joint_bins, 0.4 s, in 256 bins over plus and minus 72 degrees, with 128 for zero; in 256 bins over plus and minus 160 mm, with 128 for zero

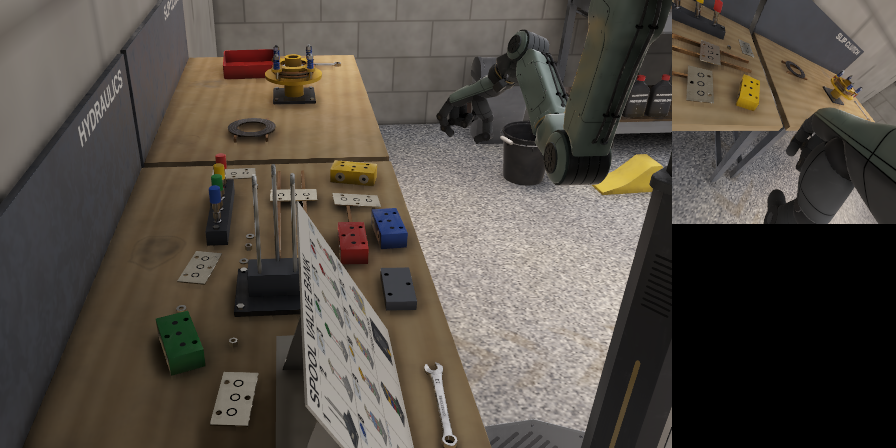R joints 36 5 110 25 -89 -43, 514 -199 121, -1 -2 -100, 98 19 -2, 35, tips 21 19 134, 21 94 136, 8 53 90, -13 48 80. Torso joints 731. Base. Camera -398 998 733, 65 -57 -50, -65 -76 1

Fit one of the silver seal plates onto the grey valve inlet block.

128 128 129 128 128 128 77 128 128 128 128 128 128 128 128 128 128 128 128 128 214 128 128
